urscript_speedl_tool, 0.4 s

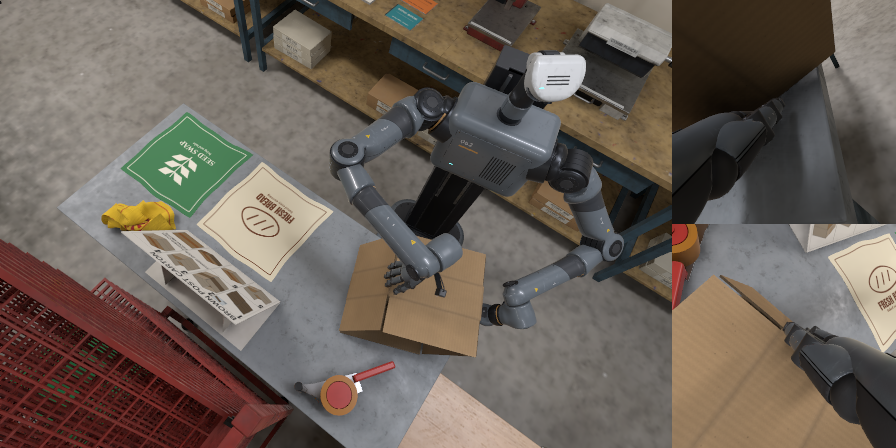R 316 1076 312, 51 85 -11, -83 52 21, 28, tips 58 103 74, 33 142 96, 6 152 102, -22 144 97. L 513 1309 281, 0 100 0, 97 0 -23, 26, tips 58 -104 74, 33 -139 101, 6 -152 101, -22 -145 97. Base. Camera 1299, 6 91 42, 100 -7 0

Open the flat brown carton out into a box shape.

speedl(in_tool([0.000, -0.014, 0.021, 0.00, 0.00, 0.00]), a=5) # right
rq_move(182) # right
set_thumb([0.000, 0.000, 0.000]) # right
set_index([0.000, 0.003, -0.001]) # right
set_middle([0.000, 0.000, 0.000]) # right
set_ring([0.000, 0.000, 0.000]) # right
speedl(in_tool([0.000, 0.000, 0.000, 0.01, 0.00, 0.00]), a=5) # left
rq_move(183) # left
set_thumb([0.000, 0.000, 0.000]) # left
set_index([0.002, -0.008, -0.011]) # left
set_middle([0.000, -0.003, -0.001]) # left
set_ring([0.000, 0.000, 0.000]) # left
set_base([0.000, 0.000, 0.000])
